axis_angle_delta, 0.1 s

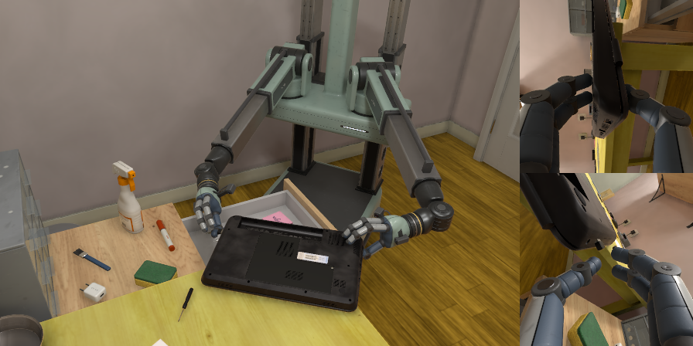R 921 17 254, 81 58 -2, 28 -36 89, 11, tips 0 -15 146, 12 14 146, -12 14 146. L 814 347 256, 70 -70 -12, -9 8 -99, 30, tips 0 24 146, 12 -24 147, -12 -23 147. Camera 1652 529 1000, -74 -38 -55, -46 89 1

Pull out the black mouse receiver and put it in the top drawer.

right position: 0.0 0.0 0.0; gripper: 1.2; thumb: 0.0 0.0 0.0; index: 0.0 0.1 0.0; middle: 0.0 0.1 0.0
left position: 0.1 -0.1 0.0; gripper: 1.3; thumb: 0.0 -1.7 -0.6; index: 0.0 1.2 -0.4; middle: 0.0 1.2 -0.4
